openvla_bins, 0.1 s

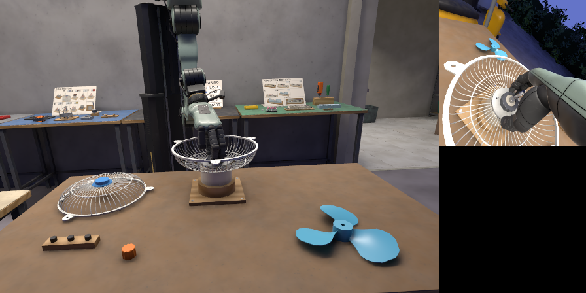R -23 23 824, 4 96 28, 31 26 -91, 63, tips 20 18 149, 34 101 150, 9 99 150, -14 48 80. Base. Camera 390, -4 -96 -29

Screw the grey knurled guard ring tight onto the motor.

130 130 123 128 128 128 124 128 128 128 128 128 128 127 127 129 128 128 128 128 128 128
